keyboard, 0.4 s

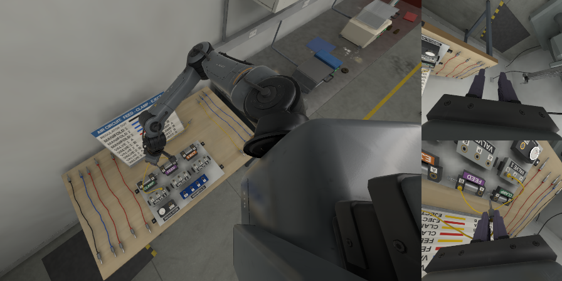R -280 746 198, -30 94 -17, -22 -24 -94, 12. L -155 749 -327, -68 73 5, -23 -16 -96, 31. Base. Head -87 67. Camera 964, 0 92 39, 100 0 0

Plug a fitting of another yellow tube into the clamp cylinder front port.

R> a48 f46 s42 i15 e1 j15 x12
